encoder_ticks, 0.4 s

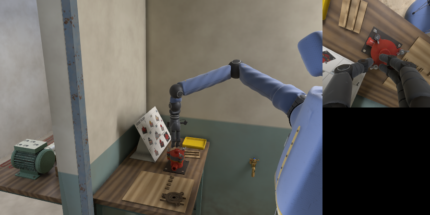R joints 111 50 -122 101 -73 10 16, 767 -400 156, 0 0 -100, -53 85 0, 14, tips 0 -19 177, 15 17 178, -15 18 178. Torso joints 734. Base. Camera 295 1045 882, 35 -89 -30, -93 -37 1
3307,2620,665,3192,1219,2159,2236,14,0,-19,177,15,17,178,-15,18,178,734,0,0,2048

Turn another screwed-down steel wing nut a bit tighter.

3316,2568,633,3153,1255,2184,1876,14,0,-19,176,15,17,178,-15,18,178,735,0,0,2048
